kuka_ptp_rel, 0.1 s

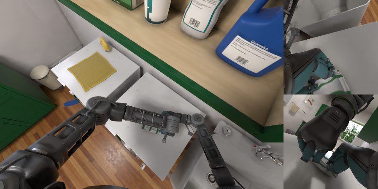R joints 6 28 -28 83 101 -65 -95, 403 -92 42, 1 52 -85, 2 85 52, 0, tips 15 38 125, 22 51 126, 4 51 125, -13 47 121. L joints 53 2 -98 84 54 -73 -3, 317 -100 45, 1 51 -86, 2 86 51, 0, tips 14 -38 125, 22 -51 126, 5 -50 125, -13 -47 122. Torso joints 528. Base. Head 14 66. Camera 217 14 819, 39 10 -91, 24 -97 0

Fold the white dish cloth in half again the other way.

R: PTP_REL {A1 0.14, A2 -0.47, A3 0.56, A4 -2.28, A5 1.34, A6 -1.22, A7 -2.20}
L: PTP_REL {A1 -1.59, A2 -1.61, A3 0.96, A4 -2.53, A5 -1.48, A6 -0.95, A7 -1.00}
